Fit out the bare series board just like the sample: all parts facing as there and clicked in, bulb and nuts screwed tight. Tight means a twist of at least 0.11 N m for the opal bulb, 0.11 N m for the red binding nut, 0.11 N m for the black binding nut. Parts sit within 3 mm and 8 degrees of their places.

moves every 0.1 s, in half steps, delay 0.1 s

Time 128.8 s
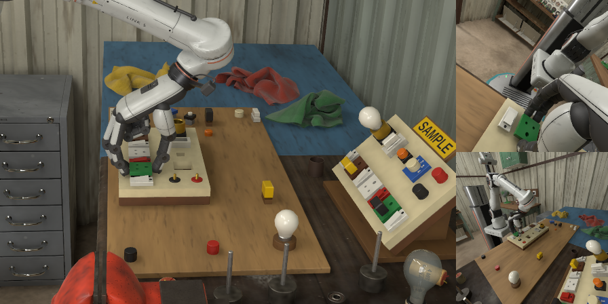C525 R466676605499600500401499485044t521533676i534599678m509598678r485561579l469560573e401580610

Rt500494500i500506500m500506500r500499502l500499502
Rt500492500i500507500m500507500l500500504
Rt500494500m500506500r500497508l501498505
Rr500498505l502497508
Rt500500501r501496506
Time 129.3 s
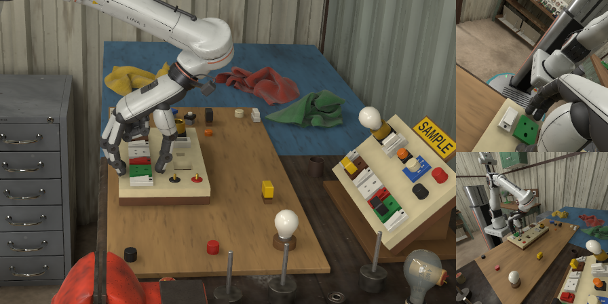C525 R466676605499600500401499485059t521526676i534606678m509606678r485559583l468559576e401580610

Rr501498505l501498504
Rl500500502
R498498500r500500503l500500502
R498496500t500500499r499501502
R498490500r499501502
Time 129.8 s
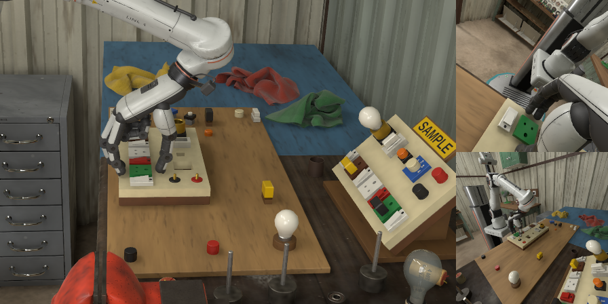C525 R466675605499600500401499485060t521526677i534607678m509607678r486556591l469556584e401580610

R498482500r500501502
R498478500500500498500
R500478498l501500500
R500486498502500498500
hold
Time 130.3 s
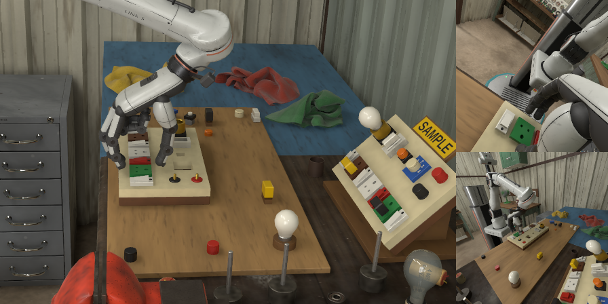C525 R466671605500600500401500485060t521526676i534607678m509607678r486557594l470556584e399579609

hold
R498500500t500502500i500498500m500497500
R498502500t500508500i500492500m500491500
R498504500t500511500i500489500m500488500
R498504500t500510500i500489500m500488500
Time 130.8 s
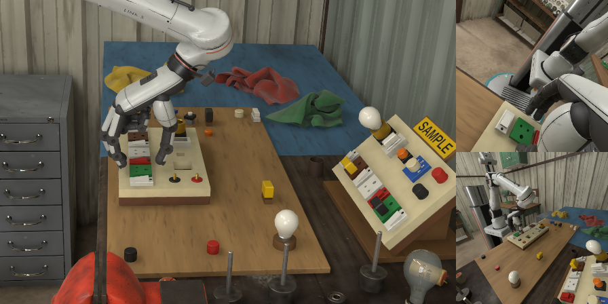C525 R466671605500600501401500485054t521528676i534604678m509603678r486557594l470556584e399579609

R498506500t500509500i500489500m500488500
R498508500t500509500i500489500m500489500
R496508500t500509500i500495500m500494499
R496508500t500508500i500495500m500496500
R498510498t500500499i499498500m500498500r500500499
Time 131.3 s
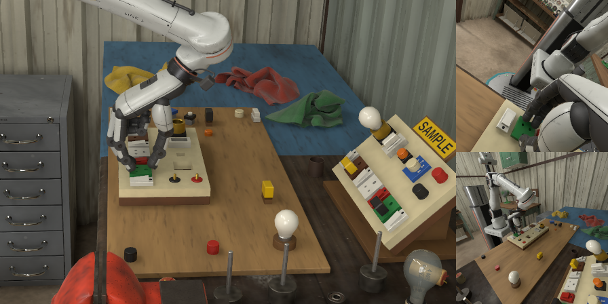C525 R466673605500600500401500485020t521544676i534587678m509585678r486557594l470556584e399579609

R500512498t501505498i499495499m500495499r500501497l500500498
Rt501512496i499492498m500493497r500500496l500500496
R502512500m500493498r500500496l501500496
Rt500505499i499495499m500499500r500500496l501501496
Rt500500501i499495499r500500496l501501497
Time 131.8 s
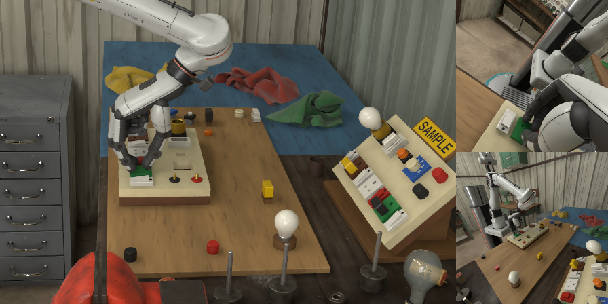C525 R465674605499600500401499486004t522555673i534584678m509577676r486557590l470556581e400579609

R502510500500496498500t500499501m500502500
R502492506500490498500t500494501i500501500m500508501r499500500l501500500
R504474514502478498500t499481502i501514501m500519502r499500503l500499502
R502464534502456498500t499474503i500521501m500523502
R500466554500434498500t499479501i500520500m500520500r500500503l500499502
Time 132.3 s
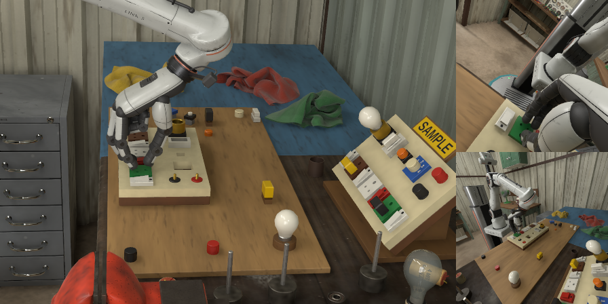C525 R466672606500600500403500477019t522547675i534587678m509587677r486557588l470556579e398579611

R500474570498422500500m500511500r500500503l500500502
R502476576500418500500t500496500r500500503l500500502
R502482578500418500500r500500503l500500503
R500484578500418498500
R498488580500418498500l501500502
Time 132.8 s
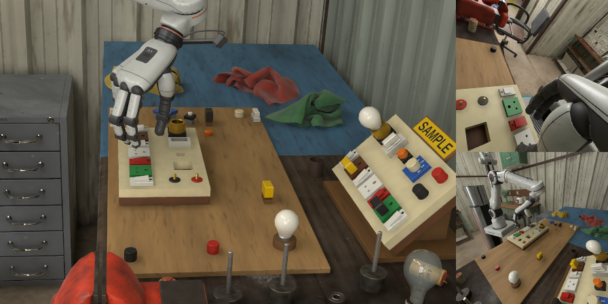C525 R467665624500600500441500419060t521526677i534607678m509607678r486557592l469556583e388575620

R498488578500418498500
R500490576502418500500
R500492576502418500500
R502494576502418498500
R502496574502418498500
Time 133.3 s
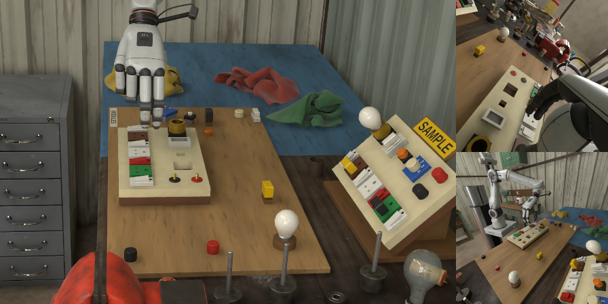C525 R467662646499600499517500402060t521526677i534607678m509607678r486557593l470556585e375570622

R500496574504418498500
R500494576504418498500
R502496574504418498500
R504498574504418498500
R502500574504418500500
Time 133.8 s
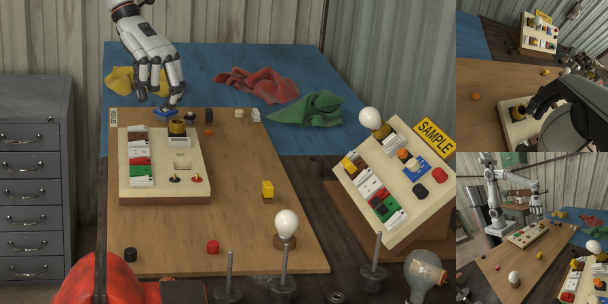C525 R468662667499600498582500443060t521526677i534607678m509607678r486557593l470556585e364567617

R500500576504418500500
R502500572506422498500
R504498570506426498500
R504500560506434500500
R504502554506440500500
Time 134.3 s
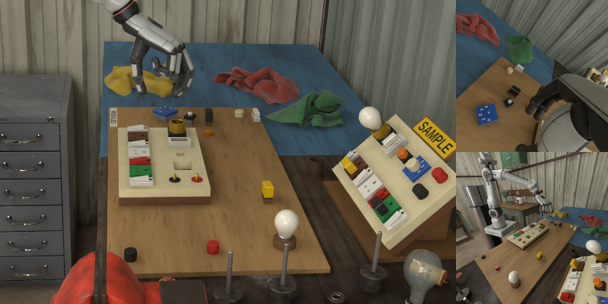C525 R468662688500600497599501516060t521526677i534607678m509607678r486557593l470556585e362567615

R506500546506448500500
R506502540506452500500
R504504538506454500500
R504506538506456502500
R502506534506462502500
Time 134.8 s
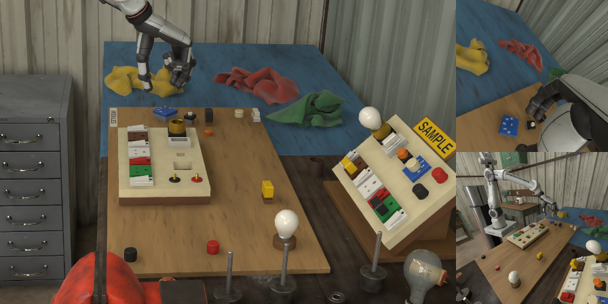C525 R469664701501600498578501563060t521526677i534607678m509607678r486557593l470556585e367568618

R502508528504468502500
R502504516504482500500
hold
hold
hold
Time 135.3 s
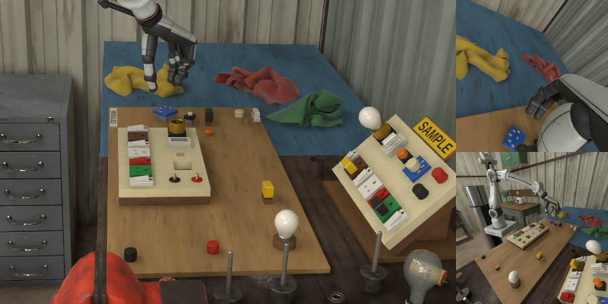C525 R469665708501600499560500580060t521526677i534607678m509607678r486557593l470556585e373570621

R500500498502500502500
hold
R500508496
R502528494
R504546494500502500500
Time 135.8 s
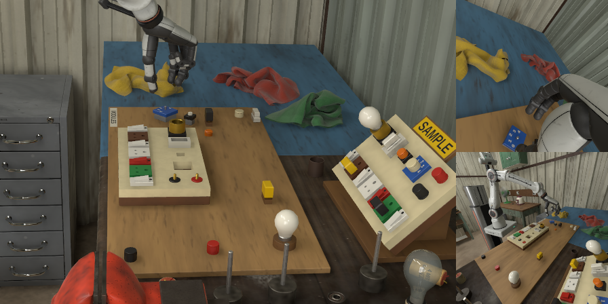C525 R469666708500600500560500580060t521526677i534607678m509607678r486557593l470556585e373570622

R504550494
R504546494
R502540496
R500530498
R498526500
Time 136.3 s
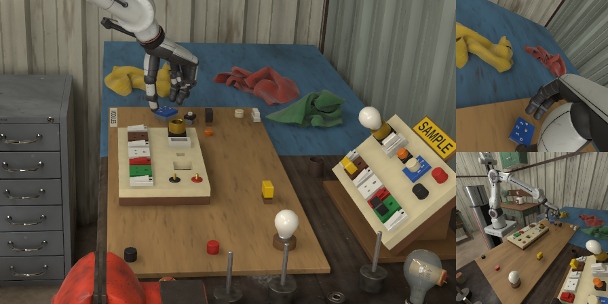C525 R471679707500600500561500579060t521526677i534607678m509607678r486557593l470556585e377571624

R498520500
hold
hold
hold
R500498498
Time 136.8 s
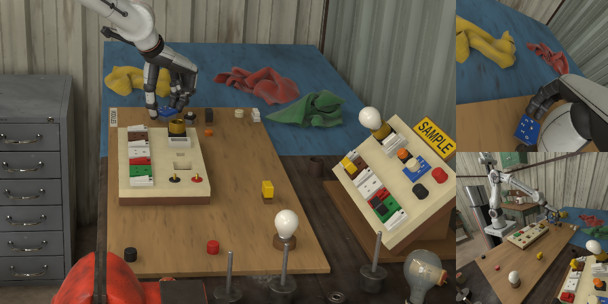C525 R471683707500600500561500579060t521526677i534607678m509607678r486557593l470556585e379572625

hold
hold
R500498496
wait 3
Rt500506500i500495500m500495500
hold
R500496498t500505500i500496500m500495500
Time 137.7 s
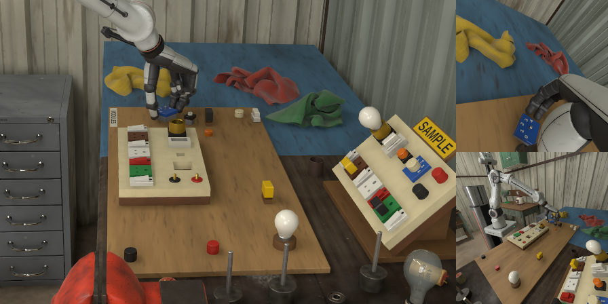C525 R471683707500600500561500579057t521527677i534606678m509606678r486557593l470556585e379572625

Rt500504500i500496500m500495500
Rt500504500i500496500m500495500
R498498498t500505500i500496500m500495500
Rt500500499i500496500m500499500
Rt500503499i500499500m500498499
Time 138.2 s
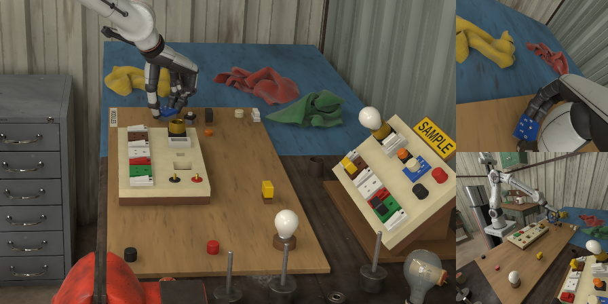C525 R471683707500600500561500579044t521534677i534599678m509598678r486557593l470556585e379572625

Rt501511498i499497499m500495498r500501497l500500498
Rt501519496i499494498m500492497r500500496l501500496
Rt501520495i499492498m500491497r500500496l501501496
Rt501519496i499491498r500500496l501501496
Rt501518496r500500496l501501496
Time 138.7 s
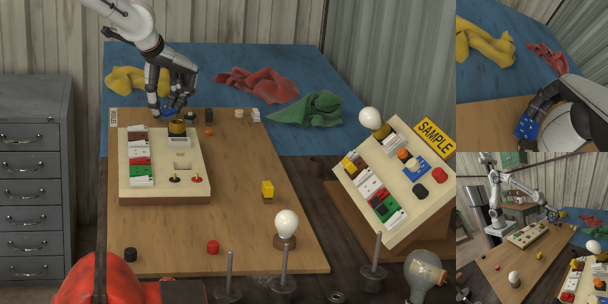C525 R471683707500600500561500579041t522536676i533598678m509598678r486557590l470556581e379572625

R498500498m499490497r500501496
Rr500501496l500501497
Rr500501496l500501497
R498496498
R500492498r499501497l500501497
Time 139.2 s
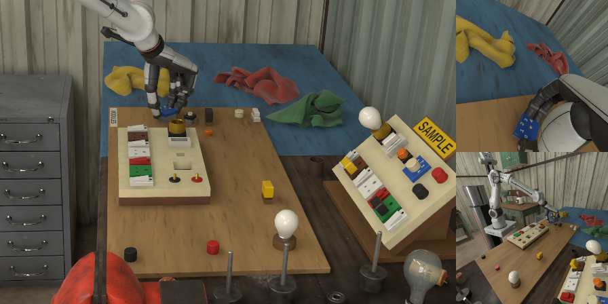C525 R471683707500600500561500579041t521536676i533598678m509597678r486558583l470558576e379572625

R500480498
R500464496
R500452492500504500500m500491497r500502499l500501499
R502446486500514500500
R502448474500526500500
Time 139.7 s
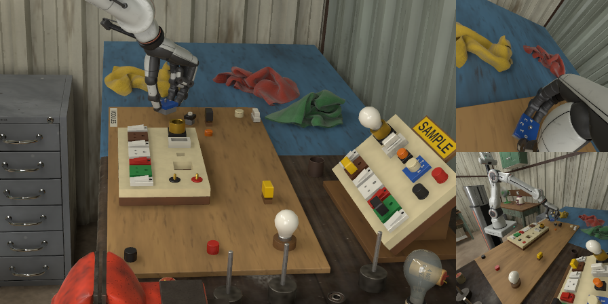C525 R471677706500600500562500578041t521536676i533598678m509598678r486559580l469559573e376571623

R504456460500538500500r499502499
R508464446498544500500
R512470438498548500500
R512476430498552500500
R512480422498556500500
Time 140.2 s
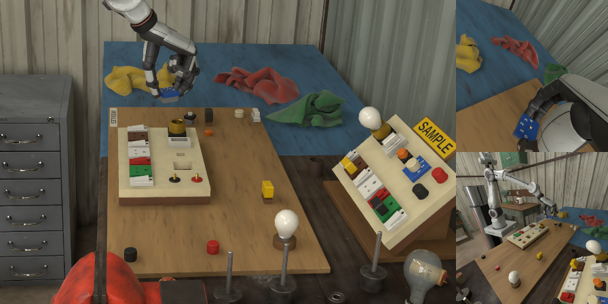C525 R473666695499600501586500552041t521536676i533598678m509598678r485561579l469560572e367568617

R512484412496562500500
R516486404496566500500
R518490398496570500500
R516496394496572500500
R516500394494572500500
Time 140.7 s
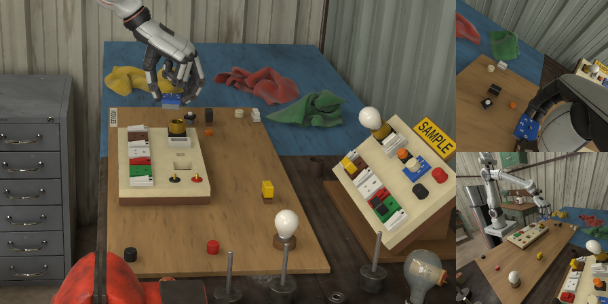C525 R477662671499600502600501495041t521536676i533598678m509598678r485561579l469560572e361567612

R520500394494574500500
R522502398496572502500
R522508398496572502500
R520514398496572502500
R518518398496572502500
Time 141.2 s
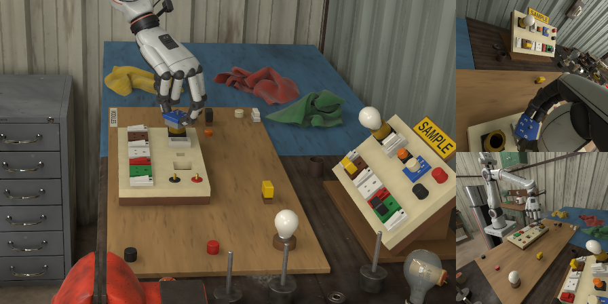C525 R482662643500600503574501433041t521536676i533598678m509598678r485561579l469560572e366567614

R518520402496570502500
R516524414496564502500
R510528434496550502500
R506530458496532502500
R504524478496518502500
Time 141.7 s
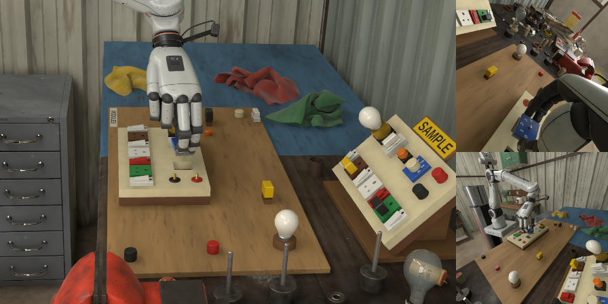C525 R486668620500600502523502403041t521536676i533598678m509598678r485561579l469560572e381571617

R500512492
hold
hold
hold
hold
hold
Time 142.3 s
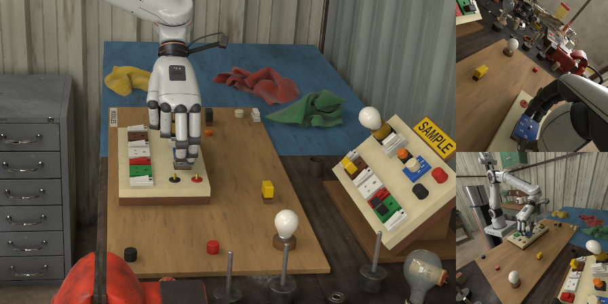C525 R487671617500600500515500401041t521536676i533598678m509598678r485561579l469560572e385573618

R498500500
hold
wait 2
R498500500498500502500
R498502502494500504500
R498504502494500504500
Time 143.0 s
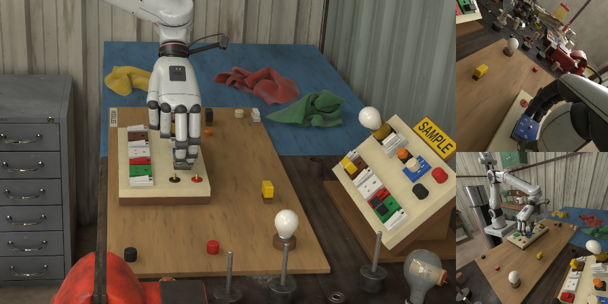C525 R487672617499600499515499401041t521536676i533598678m509598678r485561579l469560572e385573618

R498506502496498504500
R496510500
R498510498
R498510498
R496510500
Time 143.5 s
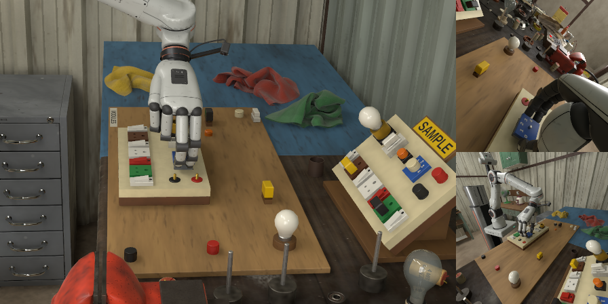C525 R487674617496600496516497401041t522536676i533598678m509597678r485561579l469560572e388574619

hold
hold
hold
Rt500509498i500496499m500495498
R498500498t499500500i500499500m500499500
Rt500499500i500501500m500501500
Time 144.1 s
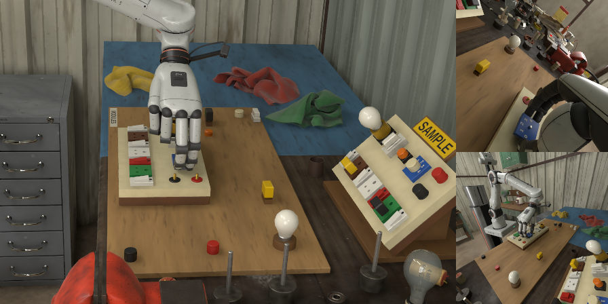C525 R486675617496600496516497401041t522535676i534598678m509598678r485561579l469560572e388574620

Rt500499500i500502500m500502500
Rt500498500i500502500m500502500
Rt500497500i500503500m500503500
Rt500491500i500507500m500507500r500498505l501497503
Rt500490500l500498504
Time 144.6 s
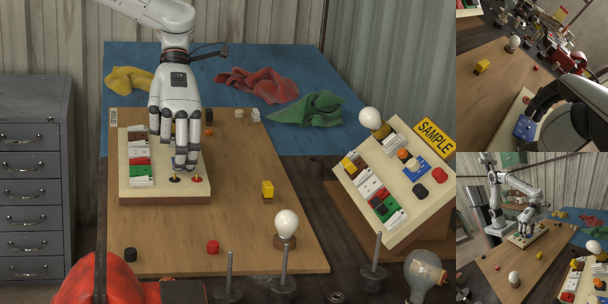C525 R486675617496600496516497401048t522532676i534602678m509602678r485561579l469560572e388574620

Rt500491500r500497509l501497508
Rr500499506l501499505
Rt500499500r500500505
Rt500503500r500500503l501500502
Rr500500503l500500502
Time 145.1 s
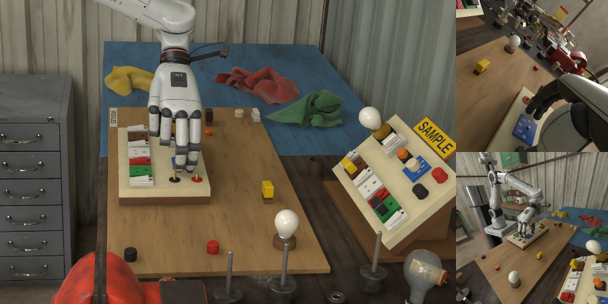C525 R486675617496600496516497401063t522522676i534607678m510607678r486558590l469556580e388574620

Rr500500503l500500502
R498494498t500502500r500499502l500500502
R498486498502500498500r500499502l501500502
R498480498504500496500
R498478498506500494500l501499501
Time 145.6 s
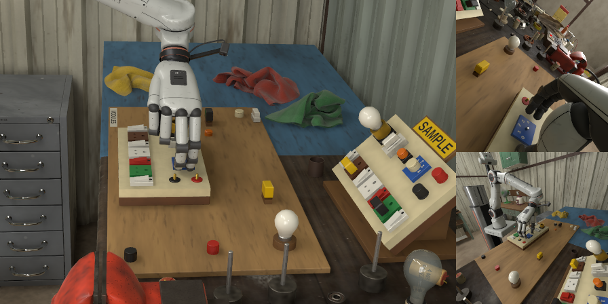C525 R486674617497600497516498401060t522526676i534607678m510607678r486557594l469556584e387574619

R500482498506500494500
hold
R498498498
hold
hold
Rt499505500i500495500m499494500
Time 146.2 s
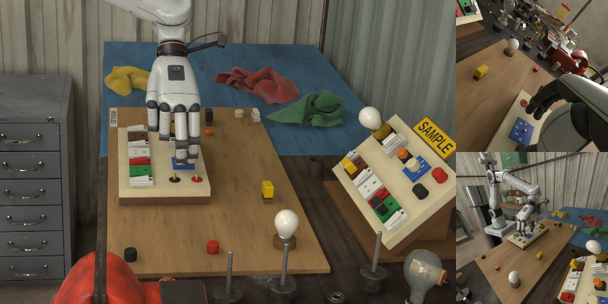C525 R487671617500600500516500401060t522526676i534607678m510607678r486557594l470555584e384572618

R498500500t499511500i500489500m499488500
R498504500t500511500i500489500m500488500
R498506500t500510500i500489500m500487500
R498508498t500510500i500489500m500488500
R498508498t500510500i500489500m500494500
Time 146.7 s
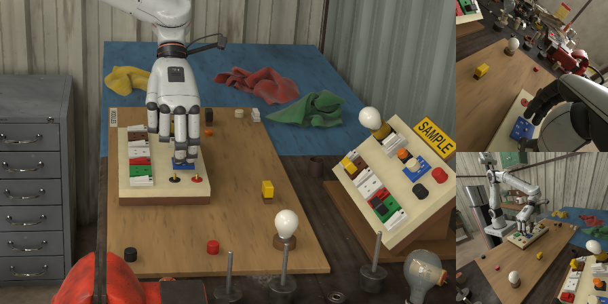C525 R487672617500600500516500401031t521539677i534593678m509591678r486557594l470555584e384573618

R500508500t500508500i500495500m500495500
R500506500t500503500i500497500
R498510500t500501499m500498499
R498514500t501504498i499497499m500498498r500500497l500501498
Rr500500496l500501497
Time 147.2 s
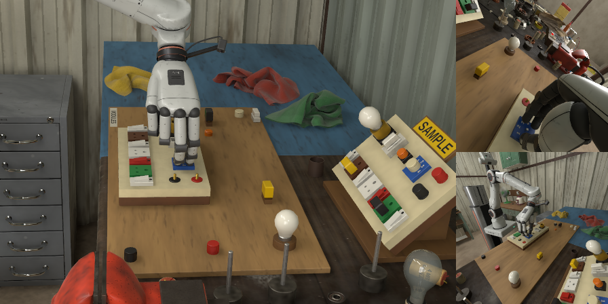C525 R487674617501600500516500401016t521546676i534584678m509584677r486557594l470555584e385573618

Rt501505499m500499500r500500496l501501497
Rr500501497l501500498
Rl501500498
R498508500i500498500r500501498l500500499
R496490502t501501499i500501500m500503500r500500501l500500501
R496468508502494502500t501494500i500507500m500509500r500500503l500500502
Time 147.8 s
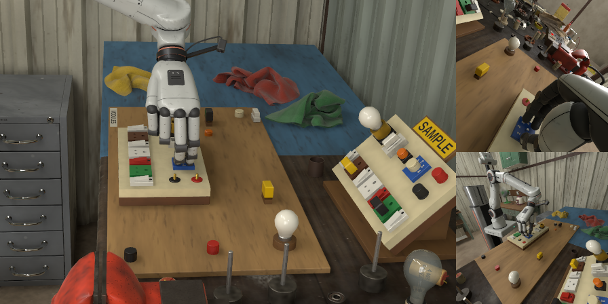C525 R487674617501600500516500401015t521547676i533585678m509582677r486558589l470556580e385573618

R498454528500470500500t500488501i500512501m500513501l501499504
R496458554500444500500r500500503l500500503
R496468576500426500500r500500503l500500502
R498474588502418500500i500501500r500499502l500500501
R498480596502412500500
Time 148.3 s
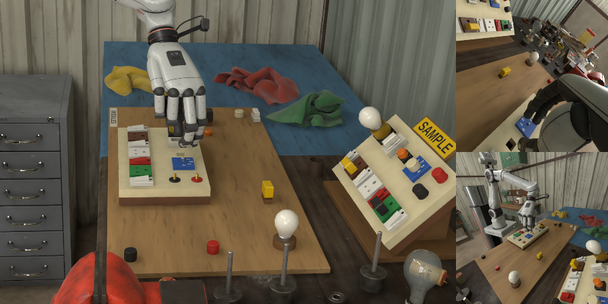C525 R486665628500600500550500414037t521538676i533596678m509596678r486558593l469556584e375569616

R496486596502412498500
R496490598504412498500
R498492596504414498500
R498492590504422498500
R498494580504428500500
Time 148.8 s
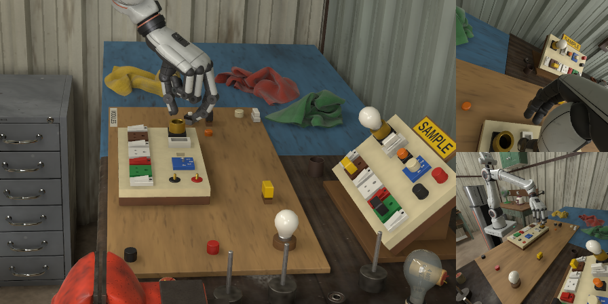C525 R486662654499600498598501479038t521537677i533596678m509596678r486557594l469556584e365567613

R498496570506436500500
R500498564506442498500
R500498560506446498500
R500498556506448500500
R500500558504446500500
